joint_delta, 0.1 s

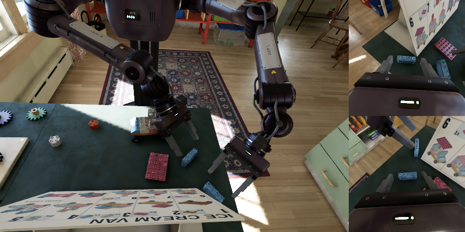R joints 87 6 -104 76 -32 -18 -71, 609 170 76, 51 51 -70, 71 -71 0, 77. L joints 93 39 -121 52 -20 40 -102, 733 261 76, 42 -57 -71, -81 -59 1, 76. Torso joints 623. Base. Camera 942 61 553, -69 12 -72, 6 99 10

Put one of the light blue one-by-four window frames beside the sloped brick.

R496496497492505502496500 L500500500499500500500500 B500500500
